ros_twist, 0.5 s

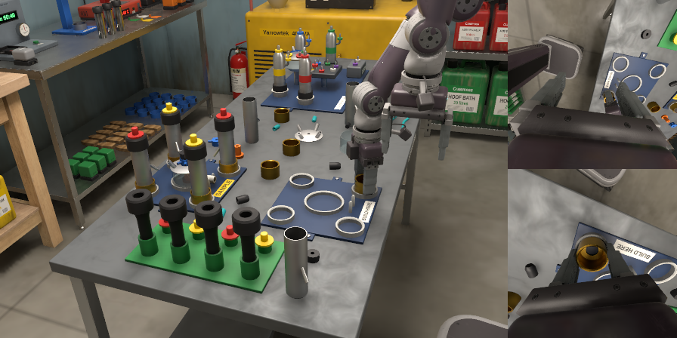R 428 136 37, 1 0 -100, -63 77 -1, 51. L 287 286 231, 1 0 -100, 99 15 0, 94. Base. Camera 94 1174 681, 47 -74 -48, -86 -51 -6

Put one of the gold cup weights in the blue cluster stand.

right_twist: {linear: {x: 0.000, y: 0.000, z: -0.009}, angular: {x: 0.00, y: 0.00, z: 0.00}}
right_gripper: {position: 0.064}
left_twist: {linear: {x: 0.000, y: 0.000, z: 0.000}, angular: {x: 0.00, y: 0.00, z: 0.00}}
left_gripper: {position: 0.094}
cmd_vel: {linear: {x: 0.000, y: 0.000}, angular: {z: 0.000}}
